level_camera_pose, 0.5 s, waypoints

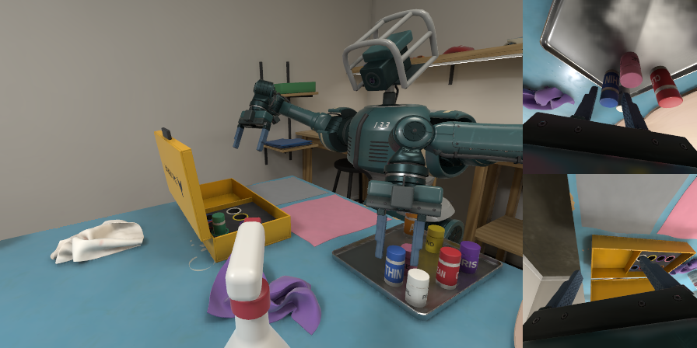R -57 172 912, -33 86 -38, 76 0 -65, 100. L 214 278 404, -21 91 -37, 87 0 -50, 42. Base. Camera 338, -2 29 96, 100 6 0
R486543478467586462576500435100 L554569351479591463587500450042 B500500500

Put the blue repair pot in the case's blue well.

R486543478466586462576501435100 L554570351479591463587500450028 B499500500
